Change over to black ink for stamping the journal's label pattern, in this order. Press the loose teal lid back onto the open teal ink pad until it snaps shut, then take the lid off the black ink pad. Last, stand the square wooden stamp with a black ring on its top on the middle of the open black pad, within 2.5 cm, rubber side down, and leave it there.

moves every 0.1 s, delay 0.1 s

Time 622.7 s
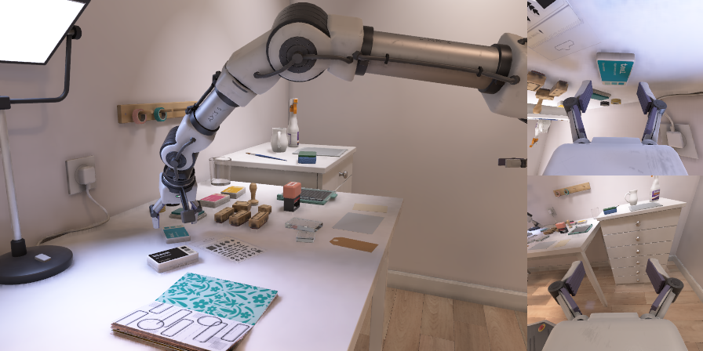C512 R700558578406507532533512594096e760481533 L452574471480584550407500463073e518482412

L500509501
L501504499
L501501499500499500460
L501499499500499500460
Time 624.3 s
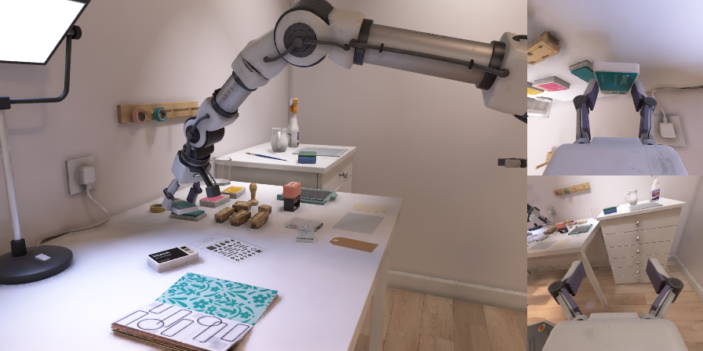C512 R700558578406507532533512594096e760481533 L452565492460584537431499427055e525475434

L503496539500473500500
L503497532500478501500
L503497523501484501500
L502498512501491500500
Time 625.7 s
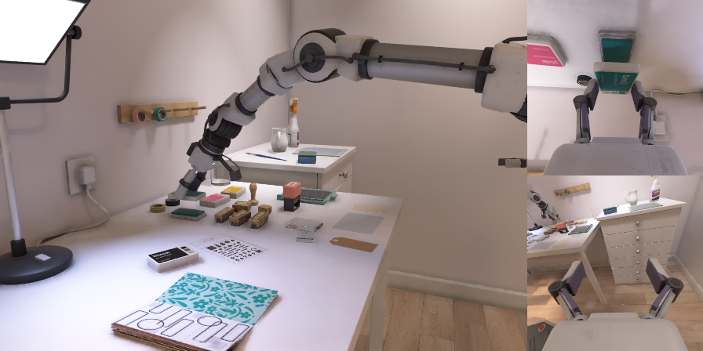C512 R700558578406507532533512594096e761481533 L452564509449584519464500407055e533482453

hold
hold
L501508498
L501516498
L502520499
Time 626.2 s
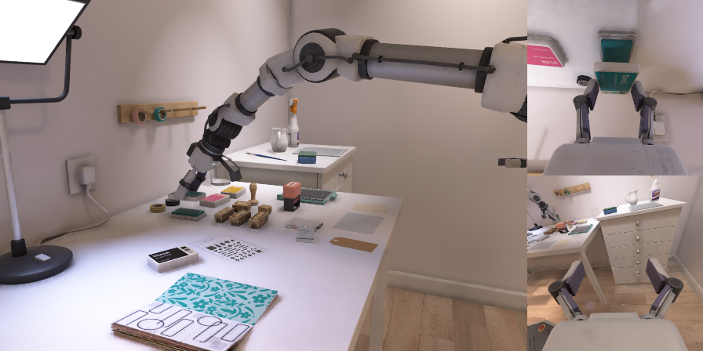C512 R700558578406507532533512594096e761481533 L453567509450584519464500407055e533484454

L502518499
L502514499
L501510498
L501507498
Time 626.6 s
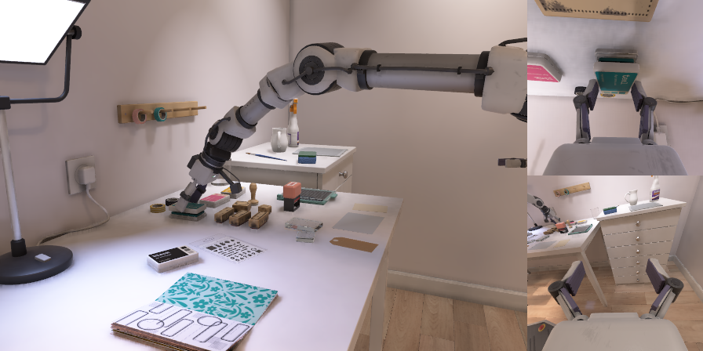C512 R700558578406507532533512594096e761481533 L453574509449584519464500407055e533489455

L501506498
L501505499
L502505499
L502507498
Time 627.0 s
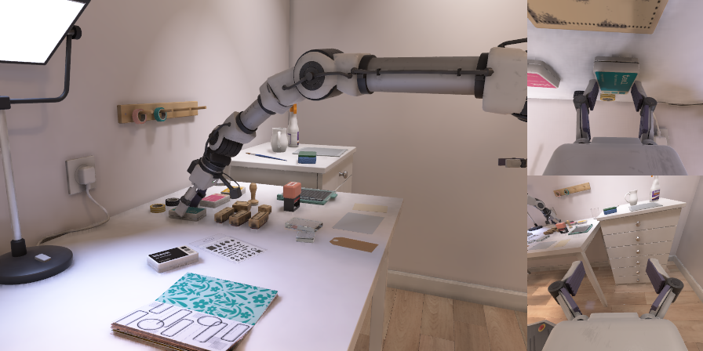C512 R701558578406507532533512594096e761481533 L453576509449584520464500407055e534491455

L502509498
L501511498
L501513498
hold
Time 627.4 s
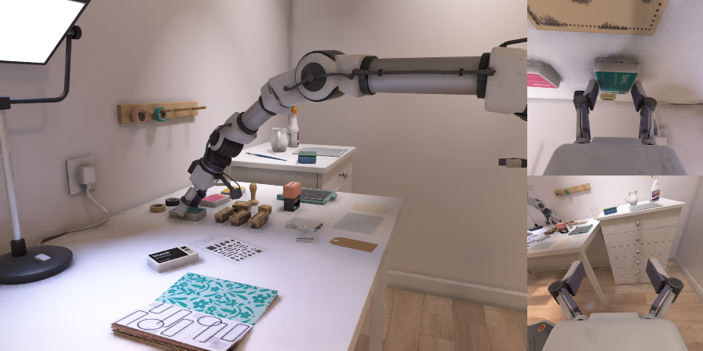C512 R701558578406507532533512594096e760481533 L453576509449583520464500407055e534492456

L501513498499499499500
L501512498
hold
hold
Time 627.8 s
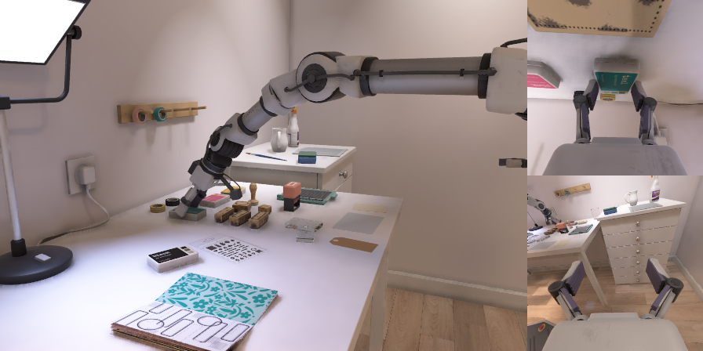C512 R701558578406507532533512594096e760481533 L453576509448583520464500407055e534493456

L501509498
L501505498
L501502498
L501500498499500499519
L501499498
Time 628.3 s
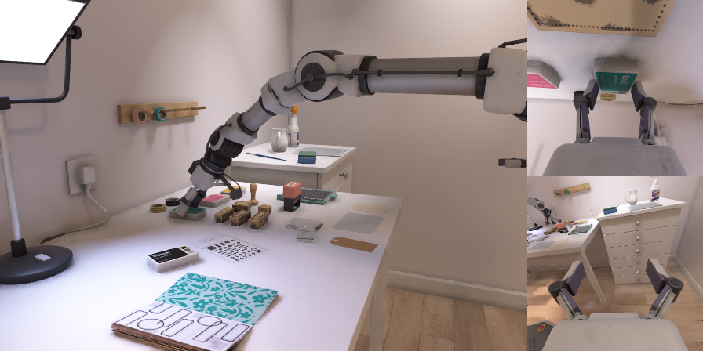C512 R701558578406507532533513594096e760481533 L453576510448583519465500406056e534491456

hold
hold
R501499498 L502496498
L502486498
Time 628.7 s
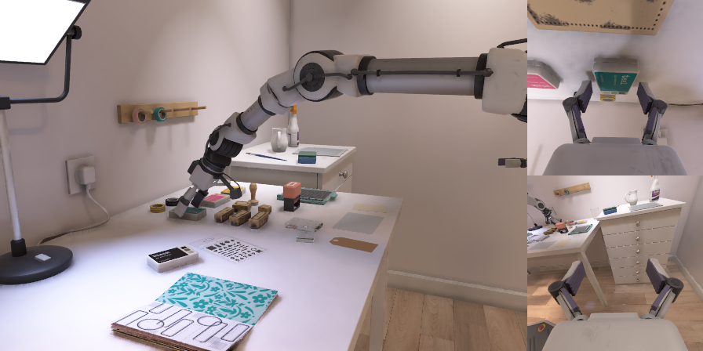C512 R700558578406507532533512594096e761481533 L453576509449584519465499406074e534491456

L502475496500499500500
L503465484501494500500
L505463468500487499500
L507468453500481499500
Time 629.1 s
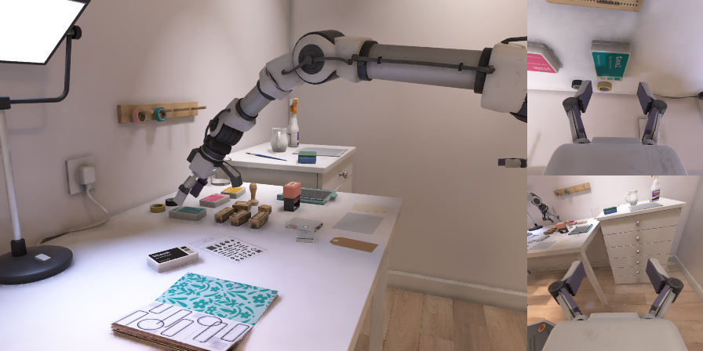C512 R700558578406507532533512594096e761481533 L453564504448584515472500404074e532477450

L508476443500477498500
L508486438500474498500
L508493437500473498500
L509497436499472499500
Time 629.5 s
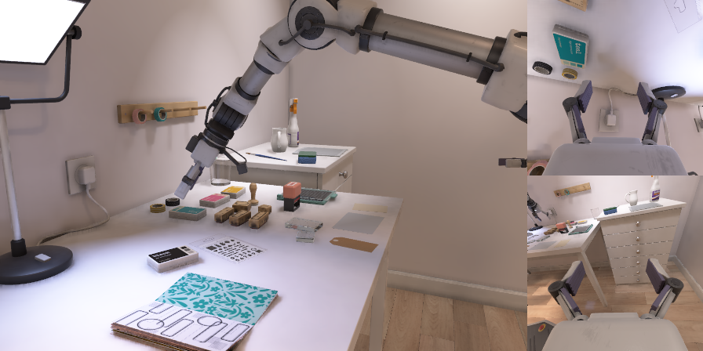C512 R701558578406507532533512594096e761481533 L456558481448585499505502400074e528465433

L509499436499472499500
L509504436499473498500
L509509437500474498500
L508515442500475498500
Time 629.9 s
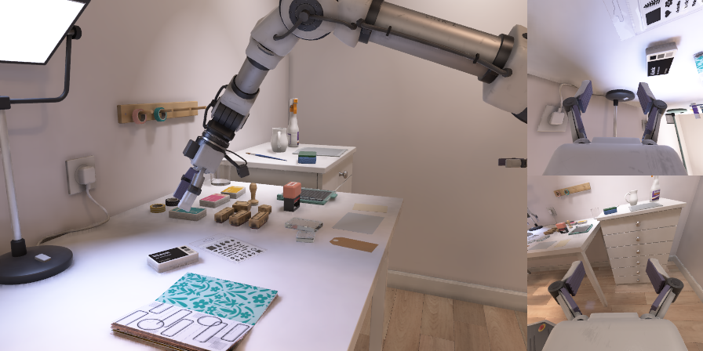C512 R700558578406507532533512594096e761481533 L460560453454587479544502410074e523465415

L507519448499477499500
L506517460498483499500
L505512471499488499500
L503506484499493499500
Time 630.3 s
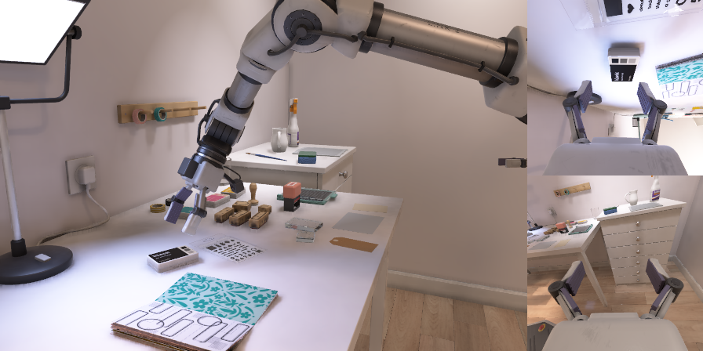C512 R700558578406507532533512594096e761481533 L462566440461587470561501421074e520471405

L502502493
L502499498
hold
hold
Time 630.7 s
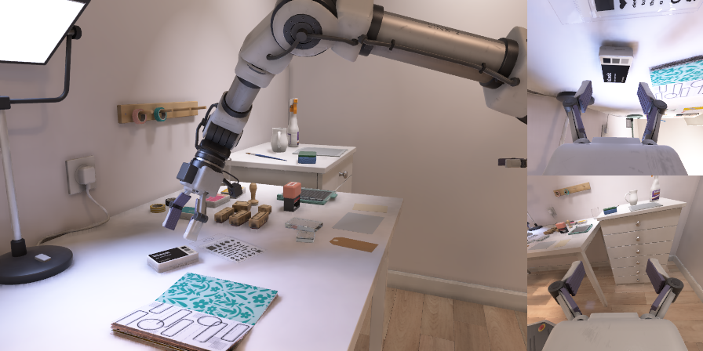C512 R700558578406507532533512594096e760481533 L462566438462587468564500423074e520471404

L497506496
L494513493
L492517492500500501500
L493516493
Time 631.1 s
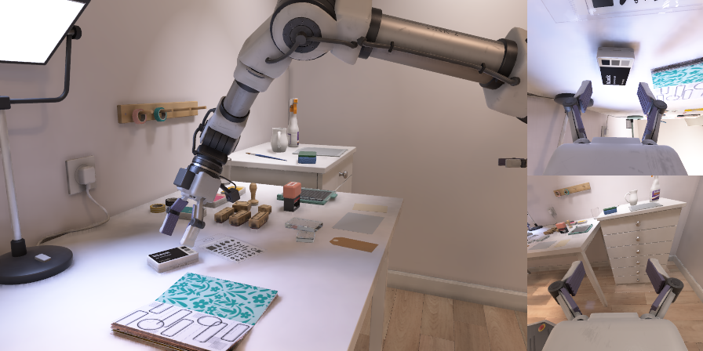C512 R700558578406507532533512594096e761481533 L460571436462587468564500423074e519473406

L496513495
L500510497
L501505499
L501501499501500500460
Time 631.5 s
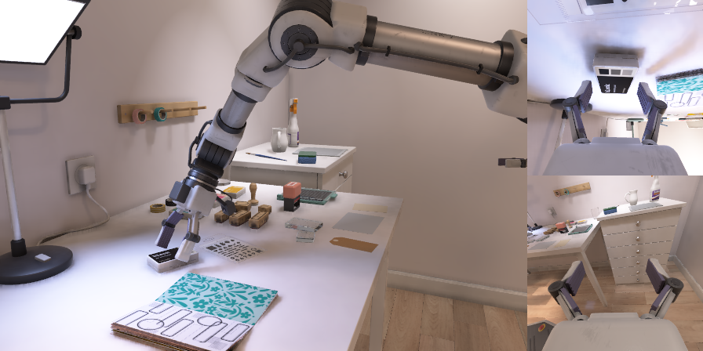C512 R700558578406507532533512594096e761481533 L458576435462587468564500423074e519476409

L501499500501500500460
L501499499500500500460
L501498499500500500460
L501496499500500500490
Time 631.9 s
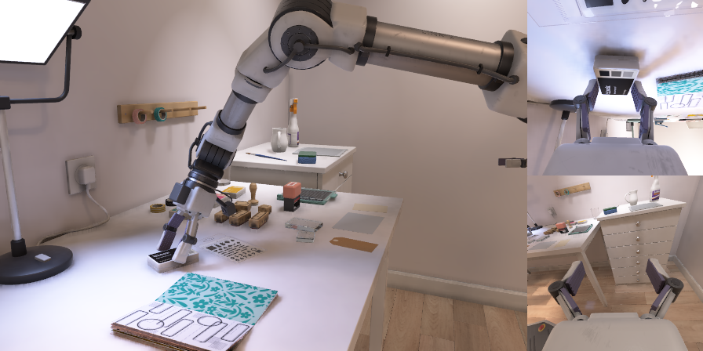C512 R700558578406507532533512594096e761481533 L458576435462587469564500423055e519476408

L501486499500500500490
L502473501500501500490
L503461508500504500500
L504457518500509500500
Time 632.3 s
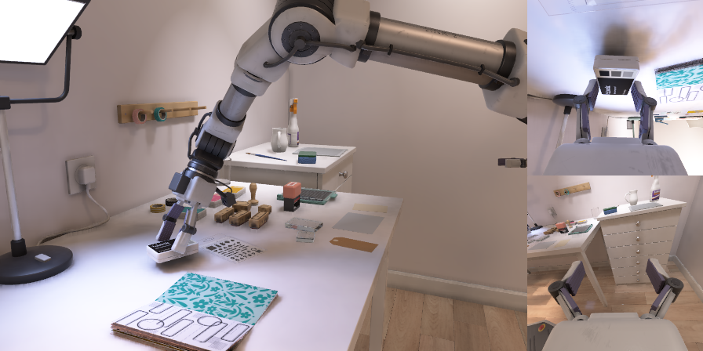C512 R700558578406507532533512594096e761481533 L459567436461587470562500421055e519473403

L506464534500517501500
L508475548500523501500
L509482557499527500500
L510484558500528500500
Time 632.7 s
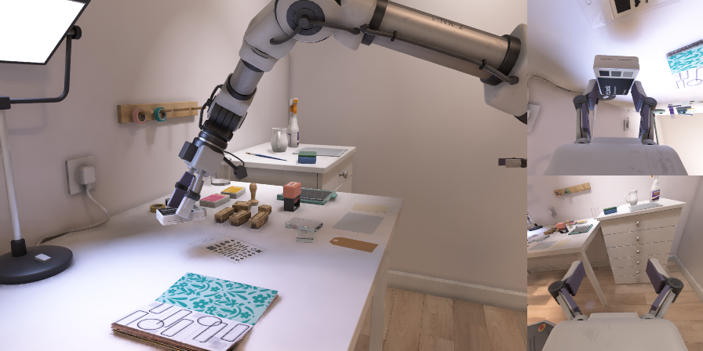C512 R700558578406507532533512594096e760481533 L461556454454587481537500407055e523464410

L511484558501529500500
L513485556501529500500
L516486555501528499500
L520488554501528499500
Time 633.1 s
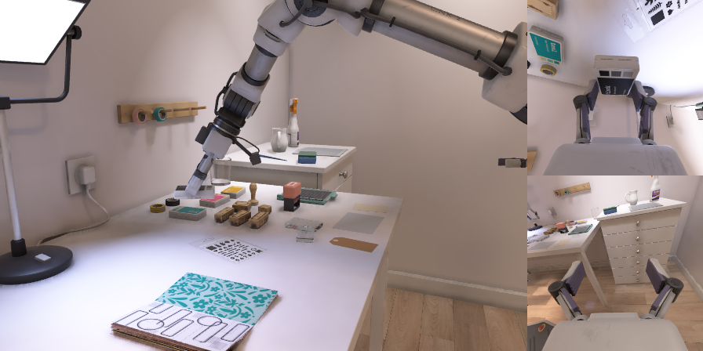C512 R700558578406507532533512594096e761481533 L466550477450587500499499400055e528457422

L523489553501528500500
L527491551501529500500
L531492549501529500500
L534493548501529500500
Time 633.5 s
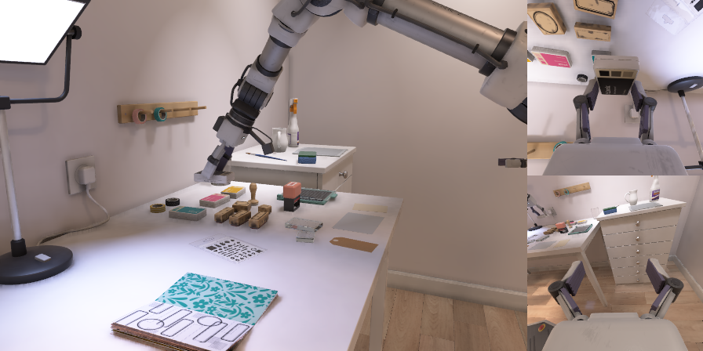C512 R700558578406507532533512594096e761481533 L476546498454587519461499408055e534452433

L536494547501528499500
R498499499500499500496 L538495545500528499500
R488498496501497500500 L540496542500528499500
R476498492501494501500 L543496539501529500500
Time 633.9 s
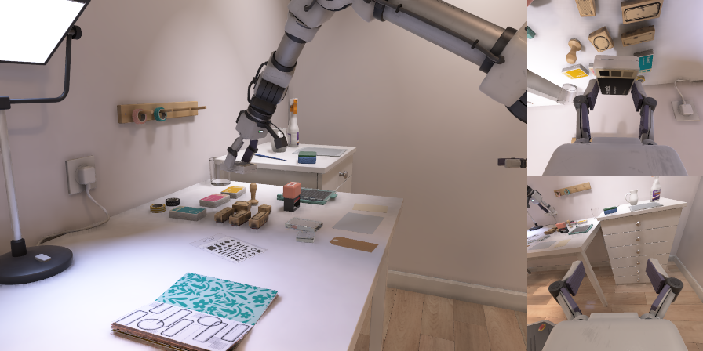C512 R699558578405507531531512594092e759481533 L491544517465587534429499430055e541449443

R461497488501490501500 L545497535501529499500
R450495485502486501494 L548498532501529499500
R444495483503484502500 L550499529501528499500
R442495482502484502500 L552499526501528499500
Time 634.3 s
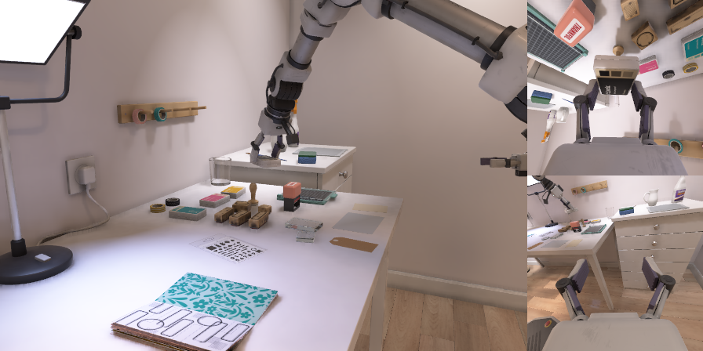C512 R680557572401505514514510598086e742480538 L509544531480587545407499462055e548446451

R441495481502484502500 L553499523501528499500
R441494481502484502494 L555499521501529499500
R441495481503484502500 L556499518501529499500
R441495482503484502500 L556499515500529499500
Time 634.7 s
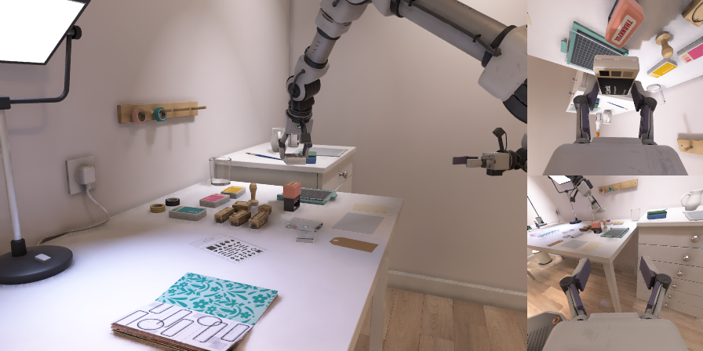C512 R656555565400502491491507599080e719481539 L531544540499587549400499500055e557444458

R440495482502484502500 L557499511500529499500
R441495482502484502493 L558499508501528499500
R442495482503484502500 L558499503501528499500
R443495482503484502500 L557499500500528499500
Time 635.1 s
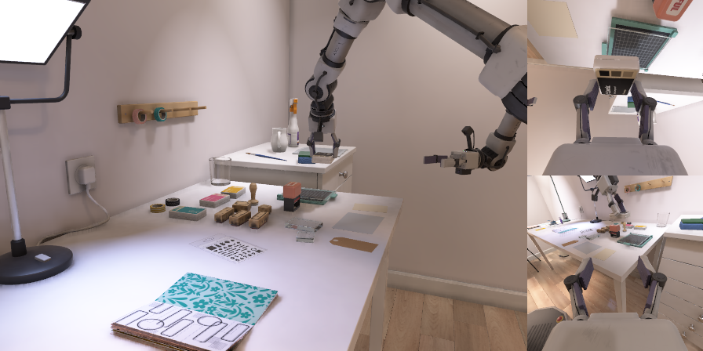C512 R629553557406501466466503594073e697486535 L556544543519587545409498542055e567442465

R445495483502485502500 L558499496500529499500
R449495484502487501500 L559500495500529499500
R461496488501490501500 L558500493500528498500
R473496491501493501500 L555499493500526498500
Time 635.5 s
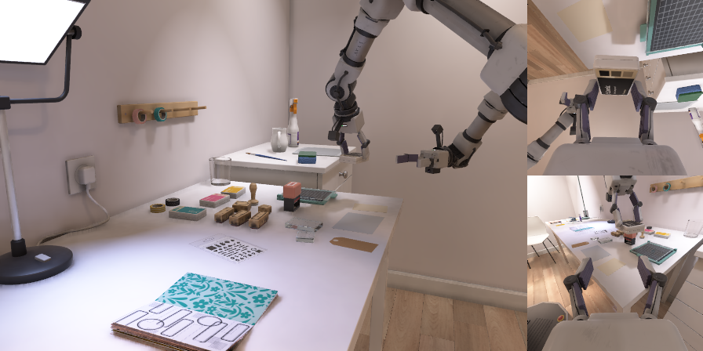C512 R611552552413500450450501587073e683494530 L576544542533587535429499570055e579440470

R487498496 L545499494500522499500
L533500496500516499500
L519500497500509499500
R501499499500500500500
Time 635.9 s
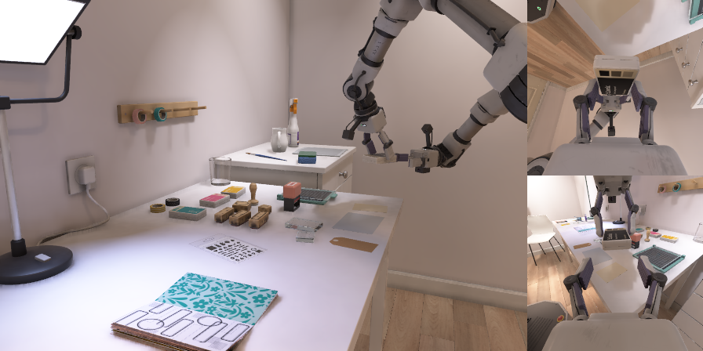C512 R608552551415500448448500585073e681497529 L590544541541587526447499585055e588440473

hold
hold
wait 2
R501498499
L501499500
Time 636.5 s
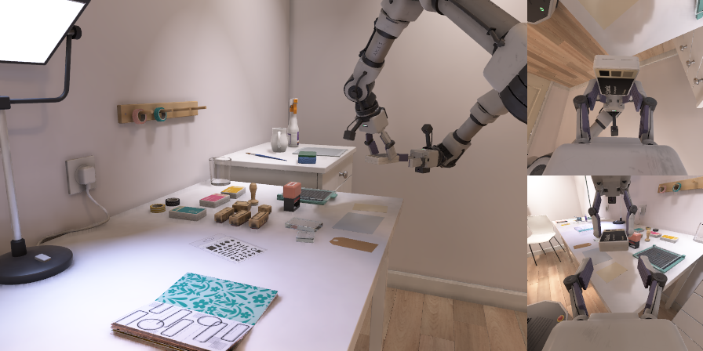C512 R607552551415500448448500585073e681497529 L590544540542587526448500585055e588441473

R502498499
hold
hold
hold
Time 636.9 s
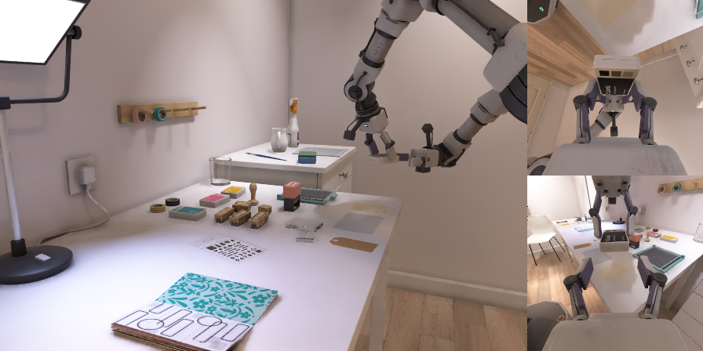C512 R608552551415500448448500585073e681496529 L590544541542587526448500585055e588441474

R493499493
R484500488
R477500484 L500499499
R476500483
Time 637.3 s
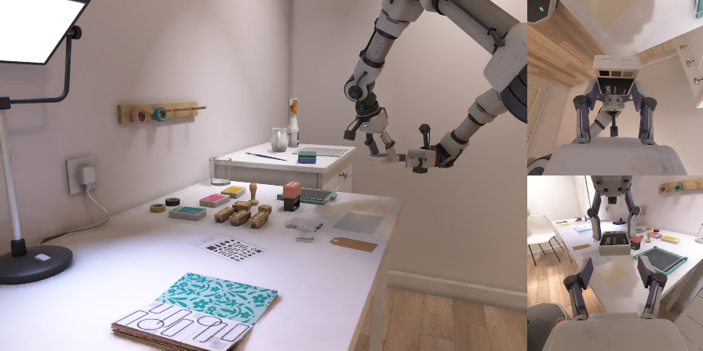C512 R602552548415500448448500585073e677496527 L590544541542587526448500585055e588441473

R477500484
R480500486
R485499489
R489499491
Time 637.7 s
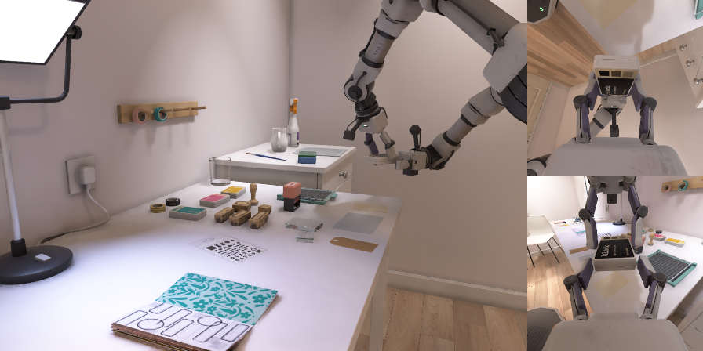C512 R594552542415500448448500585073e672497523 L590544541542587526448500585055e588441474

hold
R499499498
hold
R501499499500500500460
R501499498501500500460
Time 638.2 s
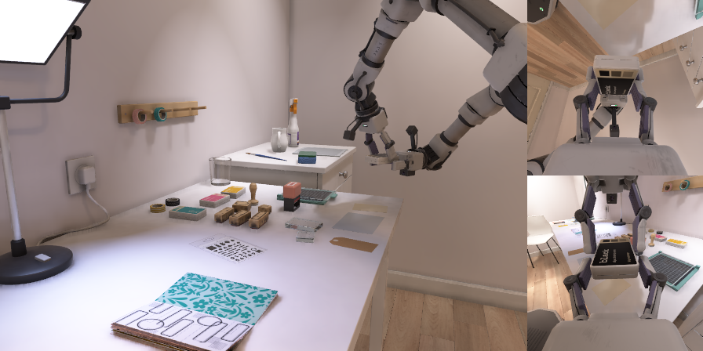C512 R592552542415500448448500585073e671497523 L590544541542587526448500585055e588441474

R501499498501500500460
R501499499500500500460
R501499499500500501490
R501499499500500501490
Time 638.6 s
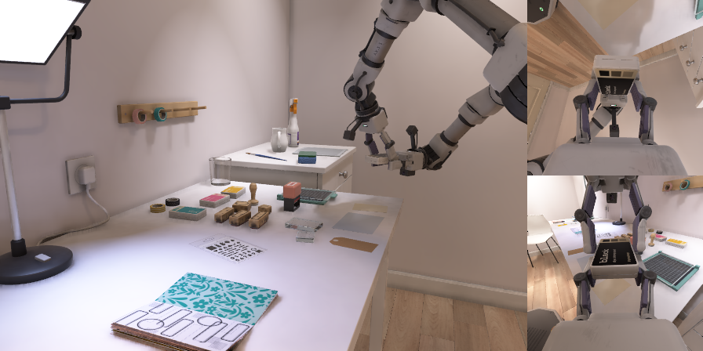C512 R592552541415500448448500585054e671497523 L590544541542587526448500585055e588441474

R501499499500500500490
hold
L501498499
L501495499
L501492499
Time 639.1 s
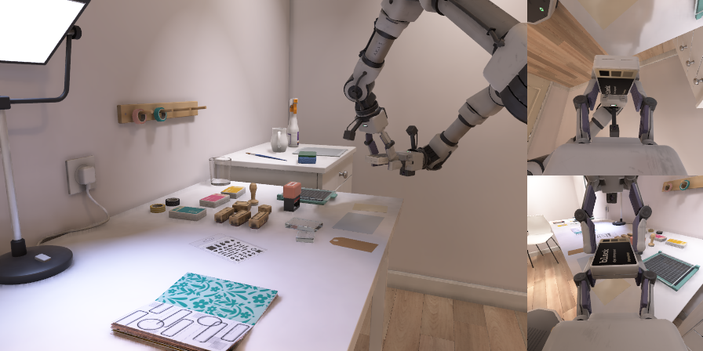C512 R592552542415500448448500585054e671497523 L590544541542587526448500585055e588441473

L501491499
L501489499
L501488499
L501490499
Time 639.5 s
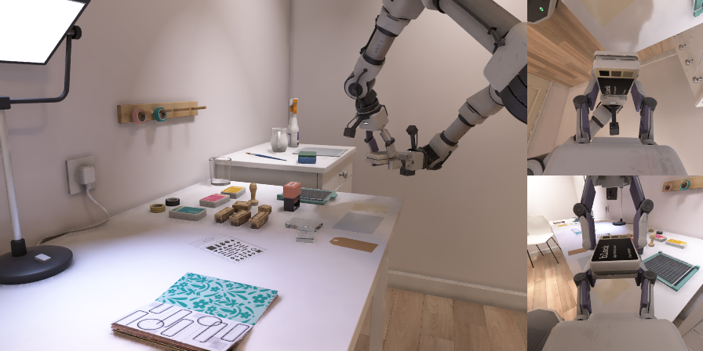C512 R592552541415500448448500585054e671497523 L590541541542587526448499585055e589439472

L501490499
L501491499
hold
hold
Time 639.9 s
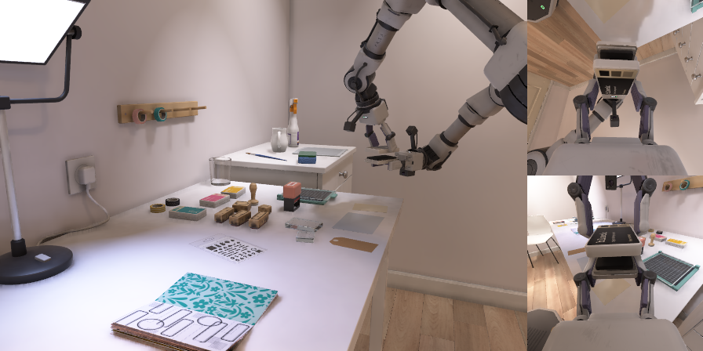C512 R592552541415500448448500585054e671497523 L590537541542587526448500585055e589437471

hold
L490498493
L478498485
R501498498 L464499476500499500500
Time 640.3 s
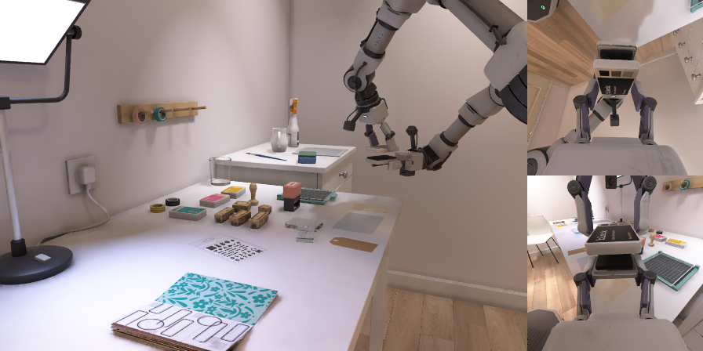C512 R592552542415500448448500585054e671497523 L586537538542587526448499585055e585436469

L455504472500496500500
L453518474499489501500
L457533478499482501500
L463545483499476501500
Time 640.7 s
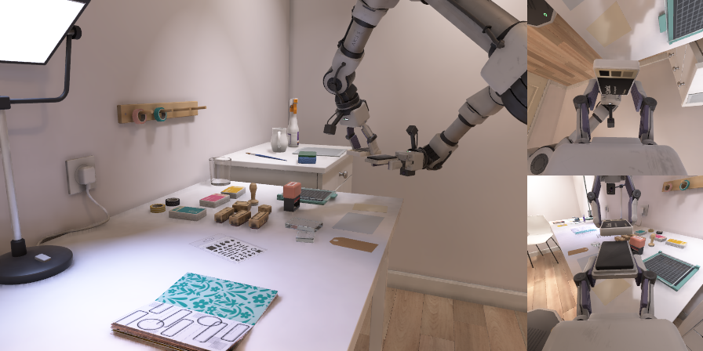C512 R592552541415500448448500585054e671497523 L568544528539587532437500577055e567439461

L467549486500473501500
L470551487500474501500
L474550488499476501500
L483546491499484501500
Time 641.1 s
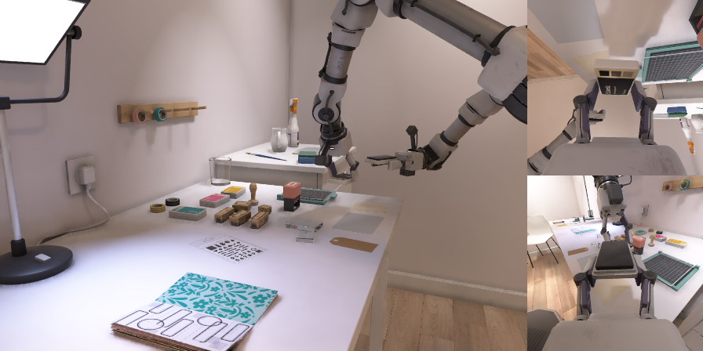C512 R592552541415500448448500585054e671497523 L556562524528586542416500554055e555450461

L493540495499492502500
L499529498
L501518499
L501508499
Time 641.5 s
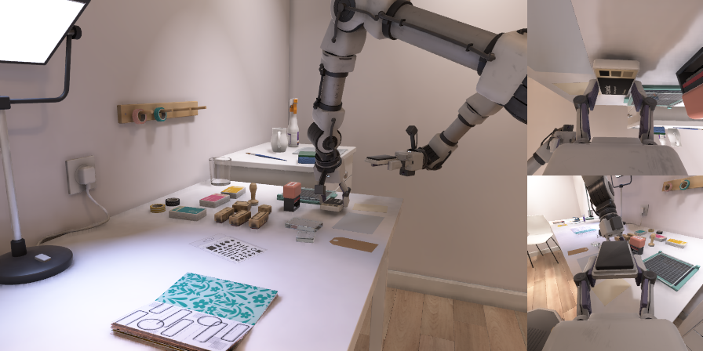C512 R592552541415500448448500585054e671497523 L553576523522587544411500545055e553459465

L501502499501500500519
hold
hold
hold
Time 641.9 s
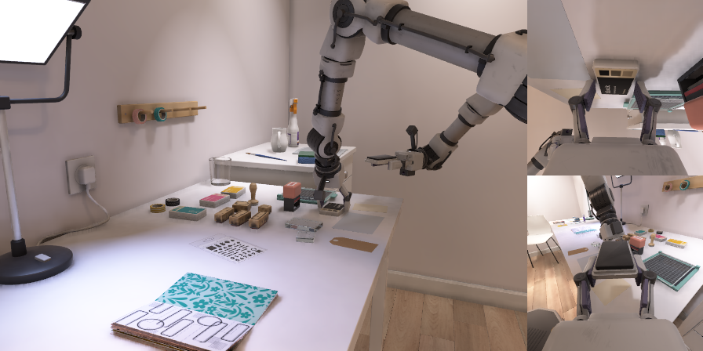C512 R592552541415500448448500585054e671497523 L553578523522587544411500545074e552459465

hold
hold
L502489498
L503476499
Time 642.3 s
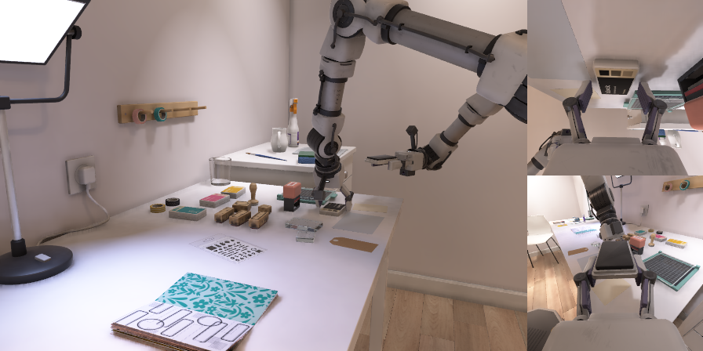C512 R592552541415500448448500585054e671497523 L553577523522587544411500545074e553458465

L506463500500503500500
L511456501499508500500
L517455504499515500500
L522457506500521500500
